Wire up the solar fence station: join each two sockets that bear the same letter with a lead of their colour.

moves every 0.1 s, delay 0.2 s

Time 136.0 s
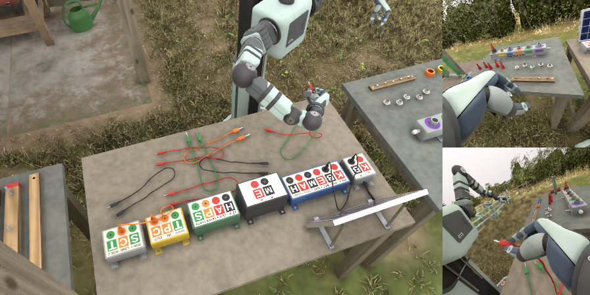C554 R591738489477527593597500524002t513528604i515548606m506538552r491536547e516712477 L685748610469584456418500557014t513480604i513442605m506463562r491466555e639660640

R519454492510512501500t503521492i504481491
R519453492510512501500t503523490i503478489
R518452493509512500500t505525489i499476487
R516451494509512500500t507525489i503477488
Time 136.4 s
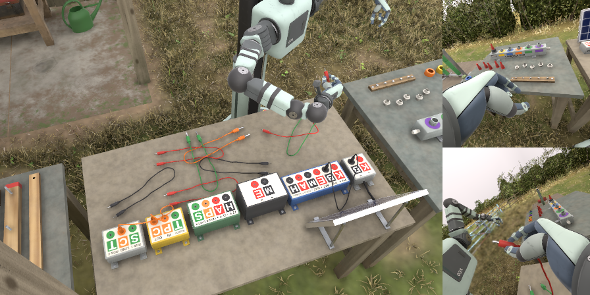C554 R600717485494512599600500506001t512529604i517547606m506538552r491536547e515716476 L685748610469584456418500557014t513480604i513442605m506463562r491466555e639660640

R514450495509512499500
R512450495509512499500
R510450496509511499500
R508450497509511498500
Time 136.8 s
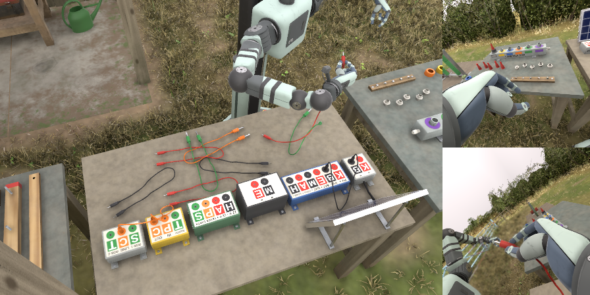C554 R607696482512499599599500488001t513528604i514546605m506538552r491536547e516714477 L685748610469584456418500557014t513480604i513442605m506463562r491466555e639660640

R506449499508511498500
R503448500508510498500
R501448501508510498500
R499449502507510497500
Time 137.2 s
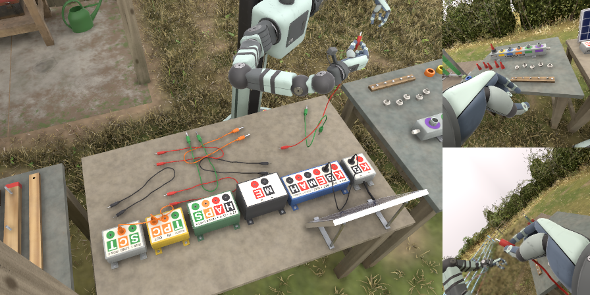C554 R611674480527486595596500473001t515528604i514546605m506538552r491536547e515709478 L685748610469584456418500557014t513480604i513442605m506463562r491466555e639660640

R499453502506509497500
R499459502505508498500
R499468502504506498500
R499477502503504498500
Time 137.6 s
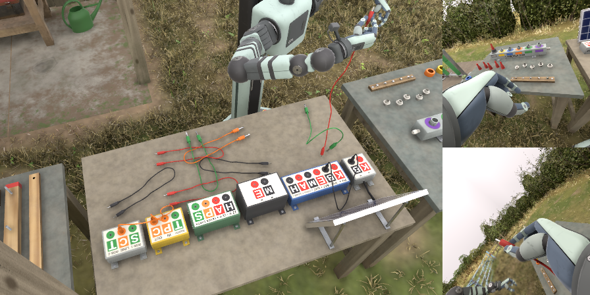C554 R611653480539475589592500460001t515528604i514546605m506538552r491536547e515703479 L685748611469584456418500557014t513480604i513442605m506463562r491466555e639660640

R499487501502503499500t502519492i503484493
R499495501501501500500t501512496i501491497
hold
hold
